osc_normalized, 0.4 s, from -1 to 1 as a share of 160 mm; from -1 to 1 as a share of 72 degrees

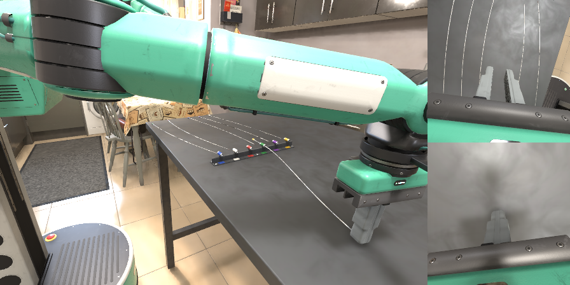R 658 -699 871, -1 0 -100, -99 15 1, 0. L 612 -24 1017, 15 -49 -86, -96 -29 0, 20. Camera 340 -855 1124, 35 86 -37, 93 -37 2

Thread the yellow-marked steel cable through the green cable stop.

[-0.041, -0.139, 0.000, -0.001, -0.002, -0.004, 1.00, 0.000, 0.000, 0.000, 0.000, 0.000, 0.000, 0.64]
